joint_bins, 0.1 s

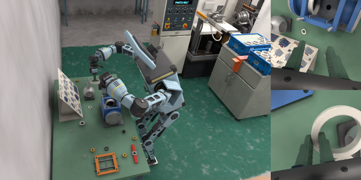R joints 109 64 -92 93 -81 77 -152, 509 -366 109, 0 23 -97, 0 97 23, 13. L joints 131 37 -87 98 115 -80 63, 492 95 320, 1 -39 -92, 1 92 -39, 40. Torso joints 431. Base. Camera 676 1317 1357, -26 -73 -63, -96 27 8

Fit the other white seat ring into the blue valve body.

130 131 131 139 136 126 135 1 124 124 132 130 130 142 133 93 128 128 128 128
